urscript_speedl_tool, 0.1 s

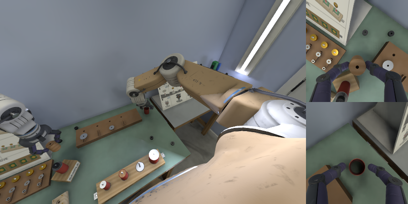R -49 548 520, 12 87 49, 97 0 -23, 50, tips 0 -34 146, 0 33 146. L -488 489 214, -20 98 8, 41 1 91, 32, tips 0 25 146, 0 -23 146. Base. Camera 609, 0 69 73, 100 0 0

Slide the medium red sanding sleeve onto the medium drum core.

speedl(in_tool([-0.017, -0.002, 0.030, 0.00, 0.00, 0.00]), a=5) # right
rq_move(154) # right
set_thumb([0.000, 0.000, 0.000]) # right
set_index([0.000, 0.000, 0.000]) # right
speedl(in_tool([0.000, 0.000, 0.000, 0.00, 0.00, 0.00]), a=5) # left
rq_move(220) # left
set_thumb([0.000, 0.000, 0.000]) # left
set_index([0.000, 0.000, 0.000]) # left
set_base([0.000, 0.000, 0.00])
